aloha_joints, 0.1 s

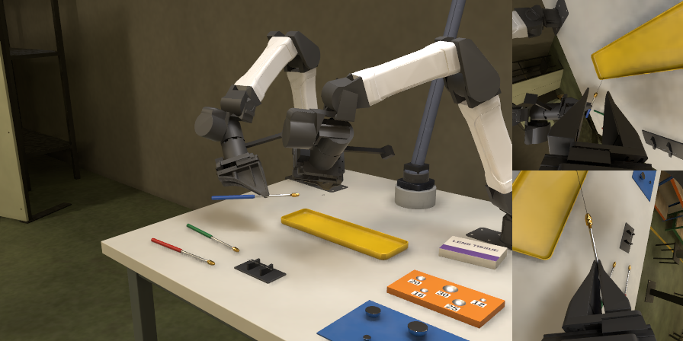R joints 9 10 115 29 53 62, 395 -109 94, 24 65 -72, 61 48 63, 4. L joints 28 24 82 64 43 -3, 328 18 136, -24 -70 -68, 47 52 -71, 28. Camera 1141 833 498, -58 -76 -28, -79 62 -4
[0.490, 0.424, 1.439, 1.110, 0.755, -0.048, 0.37, 0.164, 0.175, 2.015, 0.507, 0.925, 1.086, 0.05]

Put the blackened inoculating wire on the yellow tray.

[0.527, 0.475, 1.378, 1.110, 0.757, -0.016, 0.37, 0.166, 0.160, 2.056, 0.433, 0.869, 1.034, 0.00]
